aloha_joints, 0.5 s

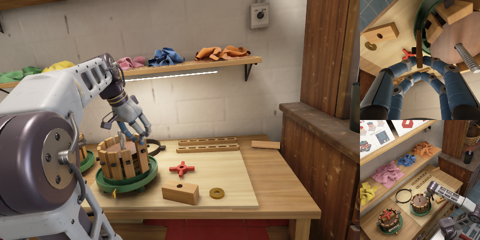R joints -10 -26 112 -15 77 -50, 579 -11 202, 34 -19 -92, 49 87 0, 6, tips 18 -11 146, 18 11 146, -18 7 146, -18 -3 146. Torso joints 14. Base. Camera -54 -240 458, 94 14 -31, 11 -99 -11
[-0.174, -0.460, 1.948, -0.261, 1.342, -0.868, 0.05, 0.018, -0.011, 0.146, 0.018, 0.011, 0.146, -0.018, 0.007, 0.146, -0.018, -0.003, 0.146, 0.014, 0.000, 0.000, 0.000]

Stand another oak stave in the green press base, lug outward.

[-0.215, -0.443, 1.947, -0.267, 1.330, -0.803, 0.00, 0.018, 0.005, 0.139, 0.018, -0.013, 0.135, -0.018, -0.014, 0.134, -0.018, 0.018, 0.133, 0.014, 0.000, 0.000, 0.000]
